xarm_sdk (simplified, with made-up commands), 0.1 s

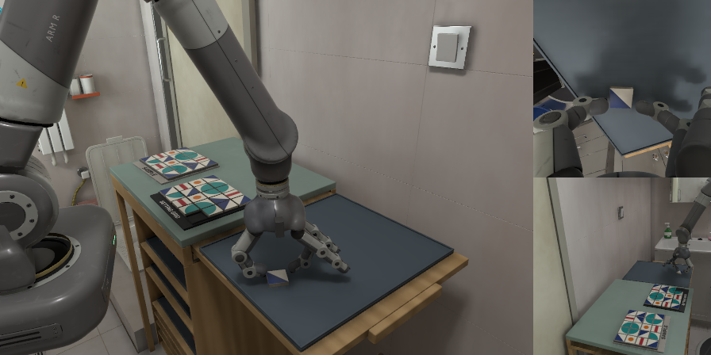R 458 54 854, 3 -1 -100, 99 -13 3, 41, tips 0 -33 158, 30 125 157, 0 31 160, -30 125 157. Base. Camera 285 -550 1341, 23 88 -41, 96 -27 -3
arm.set_servo_cartesian([458.3, 54.3, 854.0, 178.4, 0.2, 82.5])
arm.set_gripper_position(226)
arm.move_thumb(0.0, -33.1, 158.0)
arm.move_index(30.3, 125.0, 156.6)
arm.move_middle(0.0, 30.7, 160.3)
arm.move_ring(-30.3, 124.8, 156.8)
base.move(0.0, 0.0, 0.0)

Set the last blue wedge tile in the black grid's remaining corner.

arm.set_servo_cartesian([457.5, 54.7, 852.7, 178.1, 0.2, 82.6])
arm.set_gripper_position(228)
arm.move_thumb(0.0, -32.9, 158.0)
arm.move_index(30.3, 124.8, 156.8)
arm.move_middle(0.0, 30.8, 160.2)
arm.move_ring(-30.3, 124.3, 156.4)
base.move(0.1, 0.0, 0.0)
